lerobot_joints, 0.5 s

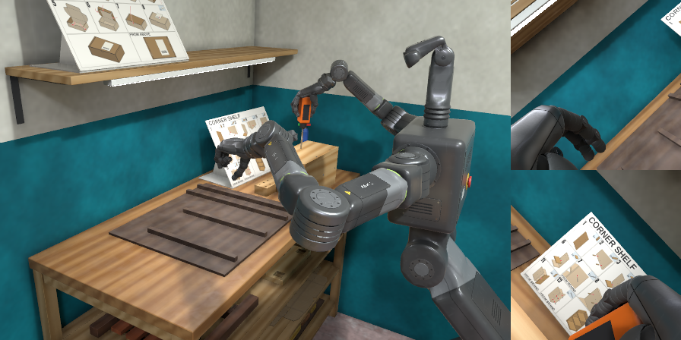R joints 79 57 -40 92 68 -86 12, 554 -360 312, 12 -2 -99, 97 20 11, 33, tips -4 21 121, 22 65 124, 6 74 125, -13 67 121, -28 68 109. L joints 86 77 -68 125 58 -52 44, 493 272 273, 41 -11 -90, -87 23 -43, 38, tips 15 -20 124, 24 -73 125, 6 -73 125, -10 -40 66, -21 -39 60. Torso joints 263. Base. Camera -141 1244 689, 46 -82 -34, -86 -50 3
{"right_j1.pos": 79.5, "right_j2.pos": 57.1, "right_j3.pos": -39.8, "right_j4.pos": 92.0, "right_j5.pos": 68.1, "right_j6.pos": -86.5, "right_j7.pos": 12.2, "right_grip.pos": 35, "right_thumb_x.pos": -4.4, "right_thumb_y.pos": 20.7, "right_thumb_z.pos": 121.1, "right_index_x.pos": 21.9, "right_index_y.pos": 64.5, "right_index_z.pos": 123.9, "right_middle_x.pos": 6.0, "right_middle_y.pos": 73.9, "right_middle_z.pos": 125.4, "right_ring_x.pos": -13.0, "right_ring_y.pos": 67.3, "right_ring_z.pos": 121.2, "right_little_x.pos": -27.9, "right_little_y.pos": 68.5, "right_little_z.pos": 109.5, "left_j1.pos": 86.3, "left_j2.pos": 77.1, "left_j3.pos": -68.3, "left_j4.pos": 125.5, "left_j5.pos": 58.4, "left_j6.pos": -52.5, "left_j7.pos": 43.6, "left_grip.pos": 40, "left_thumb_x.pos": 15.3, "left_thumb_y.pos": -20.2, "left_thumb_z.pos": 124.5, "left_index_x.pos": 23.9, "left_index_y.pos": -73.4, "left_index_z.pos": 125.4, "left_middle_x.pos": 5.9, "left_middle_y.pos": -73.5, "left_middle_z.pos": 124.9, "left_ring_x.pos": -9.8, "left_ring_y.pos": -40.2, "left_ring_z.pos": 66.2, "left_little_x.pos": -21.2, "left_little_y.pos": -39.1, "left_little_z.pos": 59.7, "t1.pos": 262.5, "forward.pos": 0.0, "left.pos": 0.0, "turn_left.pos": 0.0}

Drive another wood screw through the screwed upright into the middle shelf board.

{"right_j1.pos": 77.2, "right_j2.pos": 57.6, "right_j3.pos": -40.4, "right_j4.pos": 92.2, "right_j5.pos": 68.0, "right_j6.pos": -85.3, "right_j7.pos": 13.4, "right_grip.pos": 19, "right_thumb_x.pos": 15.2, "right_thumb_y.pos": 48.5, "right_thumb_z.pos": 116.3, "right_index_x.pos": 20.9, "right_index_y.pos": 56.1, "right_index_z.pos": 121.5, "right_middle_x.pos": 4.9, "right_middle_y.pos": 63.8, "right_middle_z.pos": 123.0, "right_ring_x.pos": -12.4, "right_ring_y.pos": 63.3, "right_ring_z.pos": 120.2, "right_little_x.pos": -27.8, "right_little_y.pos": 68.4, "right_little_z.pos": 109.4, "left_j1.pos": 86.5, "left_j2.pos": 76.7, "left_j3.pos": -68.3, "left_j4.pos": 125.3, "left_j5.pos": 58.5, "left_j6.pos": -52.7, "left_j7.pos": 43.5, "left_grip.pos": 40, "left_thumb_x.pos": 15.4, "left_thumb_y.pos": -20.2, "left_thumb_z.pos": 124.5, "left_index_x.pos": 23.9, "left_index_y.pos": -73.6, "left_index_z.pos": 125.4, "left_middle_x.pos": 5.9, "left_middle_y.pos": -73.5, "left_middle_z.pos": 124.9, "left_ring_x.pos": -9.9, "left_ring_y.pos": -40.2, "left_ring_z.pos": 66.8, "left_little_x.pos": -20.5, "left_little_y.pos": -38.6, "left_little_z.pos": 59.8, "t1.pos": 261.7, "forward.pos": 0.0, "left.pos": 0.0, "turn_left.pos": 0.0}
